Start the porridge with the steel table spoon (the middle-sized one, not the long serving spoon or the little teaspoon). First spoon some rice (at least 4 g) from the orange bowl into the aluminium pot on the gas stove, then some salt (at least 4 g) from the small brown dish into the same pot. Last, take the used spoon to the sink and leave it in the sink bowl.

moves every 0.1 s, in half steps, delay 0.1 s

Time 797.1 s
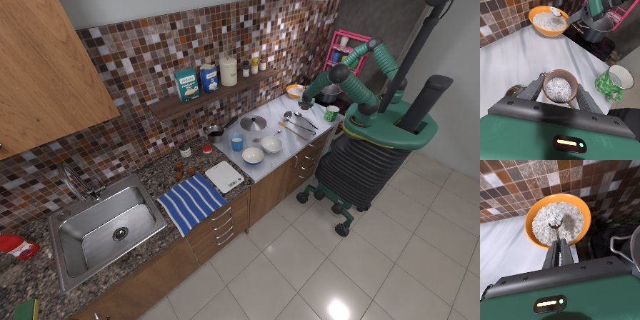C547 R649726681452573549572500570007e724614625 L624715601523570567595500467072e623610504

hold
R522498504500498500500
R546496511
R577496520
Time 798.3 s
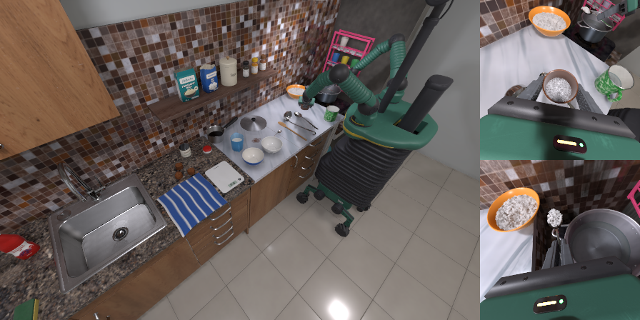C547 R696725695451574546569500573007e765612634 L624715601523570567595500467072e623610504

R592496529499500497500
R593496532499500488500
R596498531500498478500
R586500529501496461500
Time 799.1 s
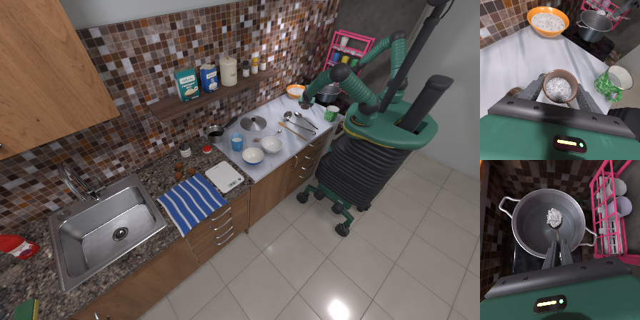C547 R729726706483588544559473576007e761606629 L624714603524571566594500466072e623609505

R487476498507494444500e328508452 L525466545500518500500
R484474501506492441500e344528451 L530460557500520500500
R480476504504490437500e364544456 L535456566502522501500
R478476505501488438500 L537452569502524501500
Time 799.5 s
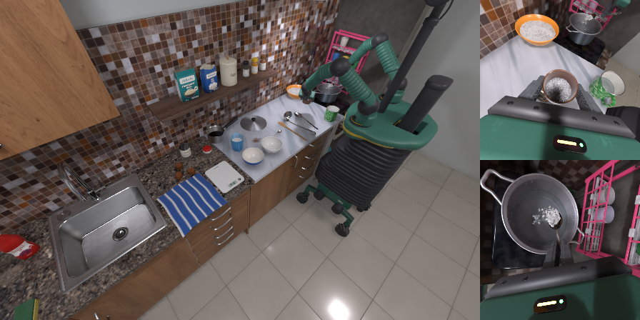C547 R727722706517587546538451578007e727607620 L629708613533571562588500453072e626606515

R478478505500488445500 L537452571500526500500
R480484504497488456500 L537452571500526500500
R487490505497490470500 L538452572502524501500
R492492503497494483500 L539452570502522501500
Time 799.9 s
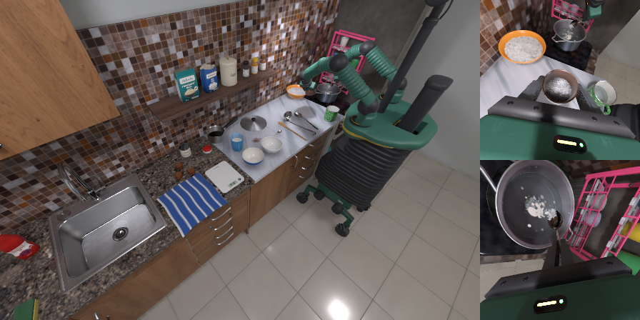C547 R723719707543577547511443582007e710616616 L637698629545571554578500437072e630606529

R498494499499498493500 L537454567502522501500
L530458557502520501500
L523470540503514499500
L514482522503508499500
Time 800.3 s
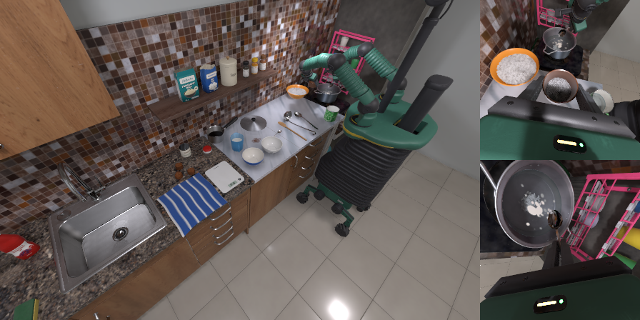C547 R722719708547575548507443582007e708619616 L644690643552571547567500425072e632610541

L505490507
L501494498500500500500
hold
hold
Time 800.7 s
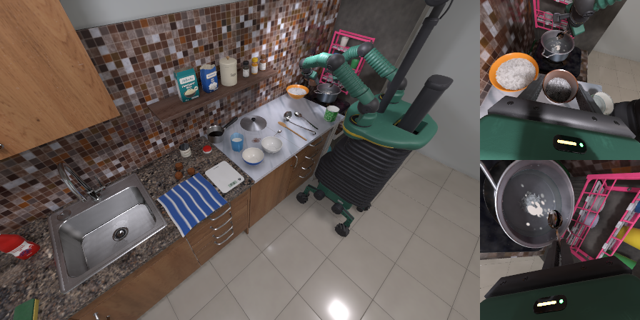C547 R722719708547575548507443582007e708619616 L645688645554571546565500424072e632612544

hold
hold
R500498496 L500496496
hold
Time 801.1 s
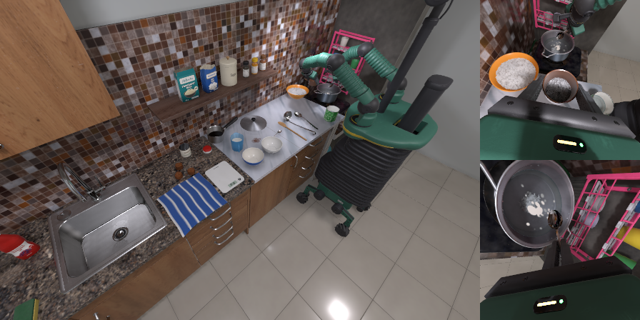C547 R722719708546575548507443582007e708619616 L645688645554571546565500424072e632612544

hold
hold
R502490496498506504500
R502482496497512512500
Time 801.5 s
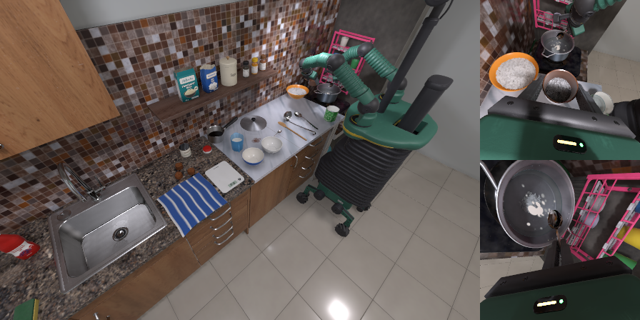C547 R722719707547575547508444582007e707619615 L645688645554571546565500424072e632612544

R504470495494522522500
R505456494491528527500
R503446493489530528500
R498438490485528526500
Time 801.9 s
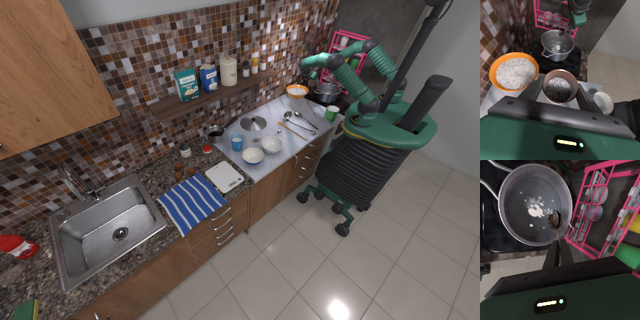C547 R722712707541584536530451582007e714614618 L645688645554571546565500424072e632612544

R484426479483522525500 L502498501502500505500
R469412463482514523500 L504498506504500511500
R452400443479504521500 L506496514506500519500
R436392426477496520500 L508496520510500525500
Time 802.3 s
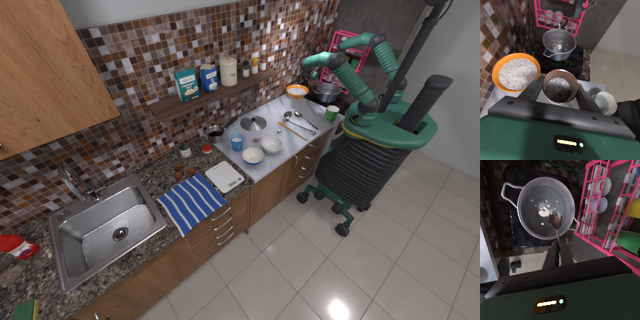C547 R717696701529593520548468581007e724607619 L645689646550573547565505424072e633611544

R421388415476490517500 L512498521510500529500
R410390407476486513500 L510496525510500529500
R403396402478484509500 L508496524510500529500
R401406401479484506500 L507498521511498528500
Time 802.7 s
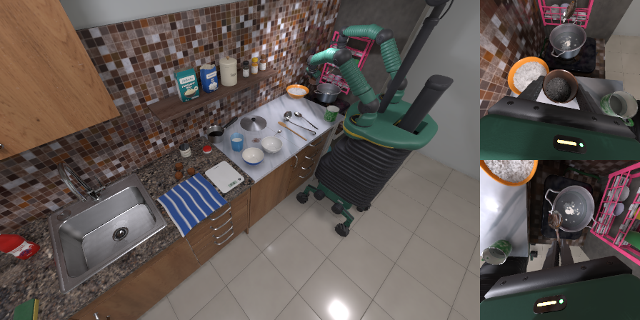C547 R699673684517598506544487589007e728600612 L647689652534578552561524425072e640606545

R406420401481486502500 L506496516509498522500
R411436403484488501500 L505494509506500514500
R421460411487490498500 L501496503
R434482417493494497500
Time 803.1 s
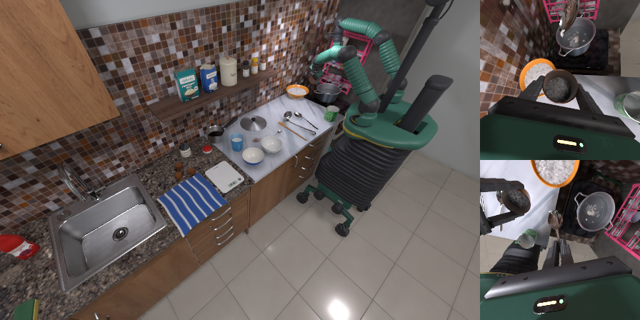C547 R680657664515599496535498594007e722601609 L648689656523579557557537427072e646602546

R445504422495498496500
R453518428497500496500
R464530447497500496500
R475536468
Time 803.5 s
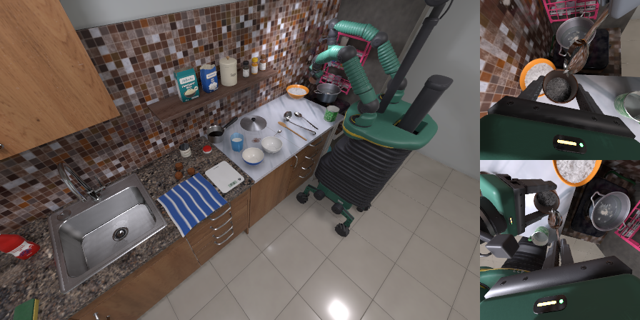C547 R668659648519598494533500594007e716602604 L648689656523579557557536427072e646603546

R480540490
R483540503
R486534506
R489524504
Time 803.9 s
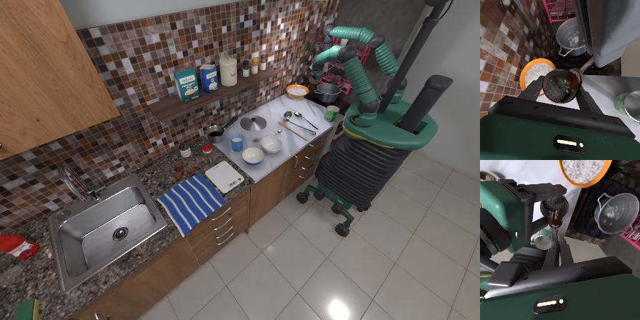C547 R663668647520598493533500594007e713604604 L648689656523579557557536427072e646603546

R496512500
R501504498
hold
R501498498
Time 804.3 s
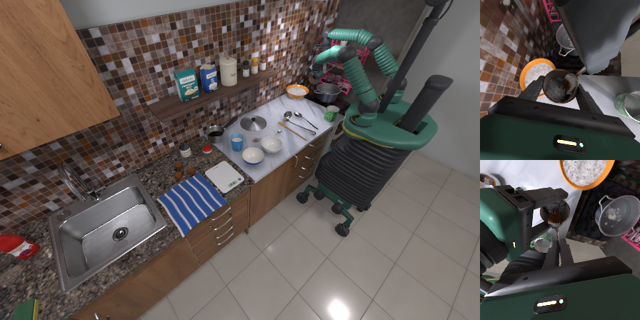C547 R662672647519598493533500594007e712606604 L648689656523579557557536427072e646602546

R501498498
hold
hold
hold
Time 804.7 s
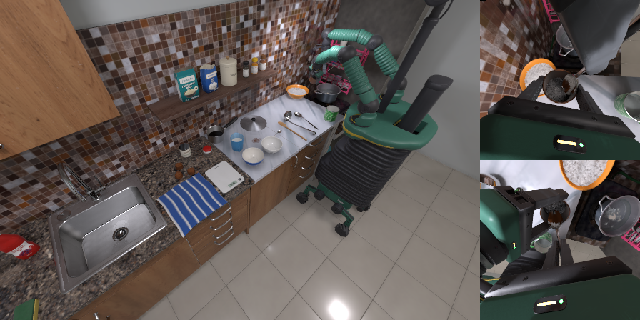C547 R662672648519598493533500594007e711606604 L648689656523579557557536427072e646602546

hold
hold
hold
hold
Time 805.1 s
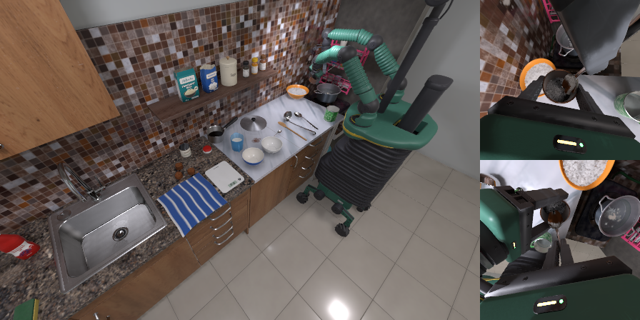C547 R662672648519598493533500594007e711606604 L648689656523579557557536427072e646602546

hold
hold
hold
hold
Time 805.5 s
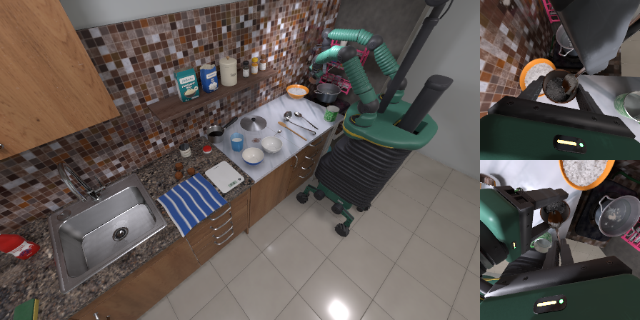C547 R662672648519598493533500594007e711606604 L648689656523579557557536427072e646602546

hold
hold
hold
hold
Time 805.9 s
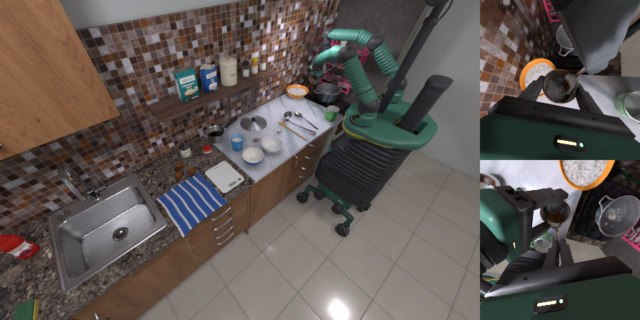C547 R662672648519598493533500594007e711606604 L648689656523579557557536427072e646602546

hold
hold
hold
hold
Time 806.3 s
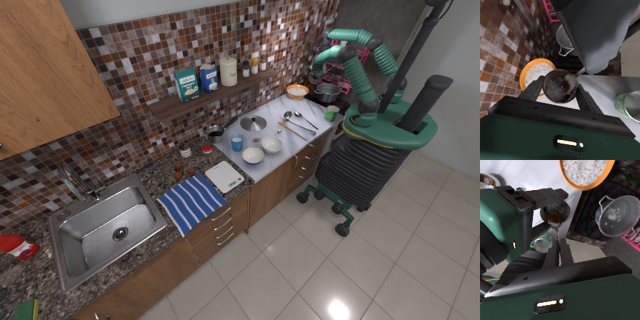C547 R662672648519598493533500594007e711606604 L648689656523579557557536427072e646602546

hold
hold
hold
hold
